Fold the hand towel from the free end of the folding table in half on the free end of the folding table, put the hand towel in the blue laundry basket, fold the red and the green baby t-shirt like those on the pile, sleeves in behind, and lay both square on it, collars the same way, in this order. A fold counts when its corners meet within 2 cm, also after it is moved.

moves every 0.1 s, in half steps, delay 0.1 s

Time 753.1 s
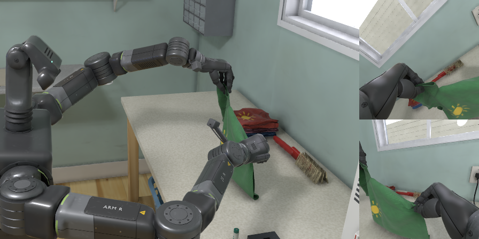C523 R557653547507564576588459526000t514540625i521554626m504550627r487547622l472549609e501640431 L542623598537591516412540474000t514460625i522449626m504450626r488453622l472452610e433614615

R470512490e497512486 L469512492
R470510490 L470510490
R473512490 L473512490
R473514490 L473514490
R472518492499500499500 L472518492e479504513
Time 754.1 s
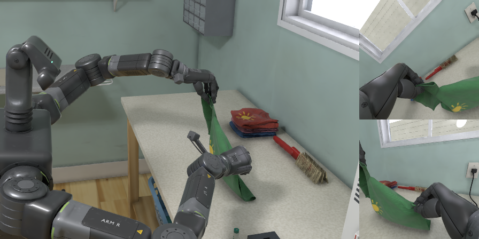C523 R544662543510566575587458525000t514540625i521554626m504550627r487547622l472549609e499650424 L528632595539591517413542474000t514460625i522449626m504450626r488453622l472452610e423618622

R472524492497500497500 L470522490501500499500
R470524490497502497500 L470524490
R470522490499502496500e494518492 L469522489500500497500
R472522492499502496500 L469522489
R472522492496502496500 L470524490501500499500
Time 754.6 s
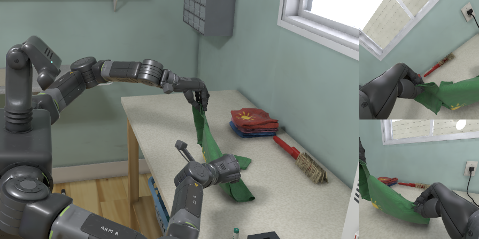C523 R537668541513567573586456525000t514540625i521554626m504550627r487547622l472549609e497656422 L521638592541590517414544474000t514460625i522449626m504450626r488453622l472452610e418621625

R472522492 L472522492501500499500e480506509
R473518493499502496500 L472520492
R474516492499502493500 L473516490
R477514492499502493500 L473518490500500500500
R477514492499500493500 L474518492
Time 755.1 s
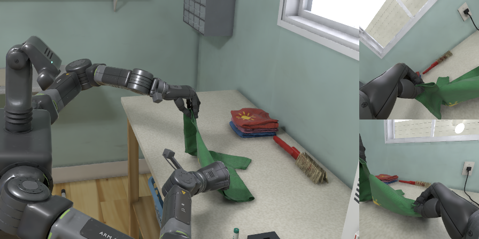C523 R530675539518568571584452525000t514540625i521554626m504550627r487547622l472549609e495663420 L513645590542589518415545475000t514460625i522449626m504450626r488453622l472452610e412624628

R477514492499502493500 L474518492
R476512493499502493500 L474518492
R476512493500502494500 L474516492501500499500
R476512493499502493500 L474516492
R477514492499502493500 L473518490
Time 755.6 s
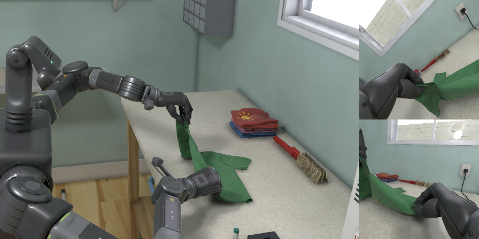C523 R524679537522567570582448524000t515540625i521554626m504550627r487547622l472549609e492668418 L507650588543589518415546475000t514460625i522449626m504450626r488453622l472452610e408627629

R476512493499502493500 L474518492
R477514492500502494500e491514497 L476518490
R476514493499500493500 L476516490
R479514493499500493500 L474516492499500499500
R479512493500502494500 L474516492
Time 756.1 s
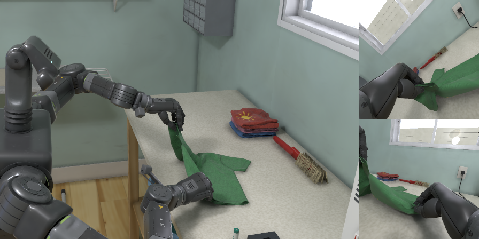C523 R519683536528567569579443524000t515540625i521554626m504550627r487547622l472549609e490672417 L501655586543589518415546475000t514460625i522449626m504450626r488453622l472452610e405629630

R484506496501502496500
L493502496
hold
L500498497
hold
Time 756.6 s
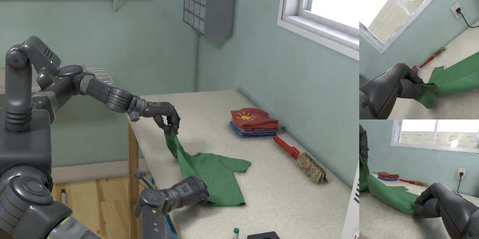C523 R517684535530566569578441523000t515540625i521554626m504550627r487547622l472549609e489674417 L498657586543588518415546474000t514460625i522449626m504450626r488453622l472452610e403630630

L499496499501500499500
hold
hold
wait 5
R494500494497500497500 L490504496499500504500
R490502490497500494500 L482508493496498507500
